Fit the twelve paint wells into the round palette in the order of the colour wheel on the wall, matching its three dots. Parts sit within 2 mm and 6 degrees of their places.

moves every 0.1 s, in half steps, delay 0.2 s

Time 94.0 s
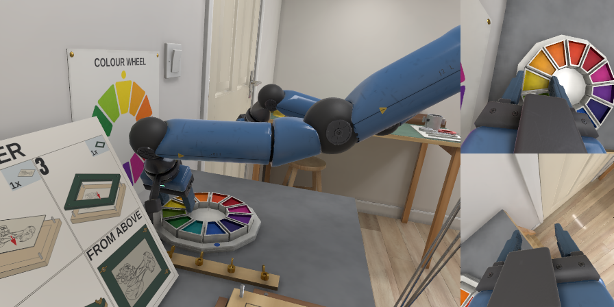C518 R509579503461582541572500569070e611539477 L477590423515583554596500472055e547529388

L500500500
hold
hold
L500488500
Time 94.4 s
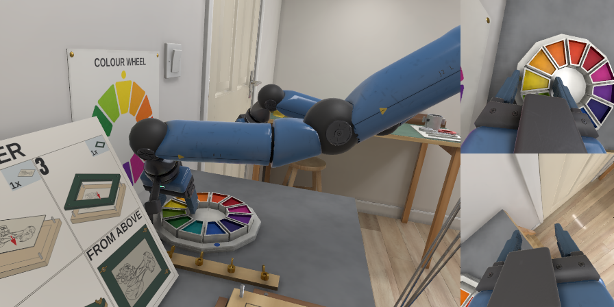C518 R508579503461582541572500569070e611539477 L477590423515583554596500473070e547529388

L500472500
L502466494500496500500
L504466485500492500500
L504466472500486500500
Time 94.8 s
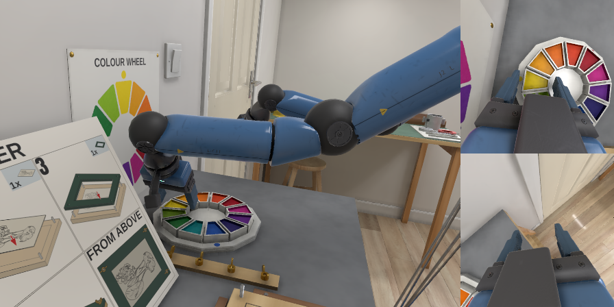C518 R508579503461582541572500569070e611539477 L477587423515583554596501472070e548529388

L502462458501478498500
L504456450501472498500
L504450442501468498500
L506450444501468498500
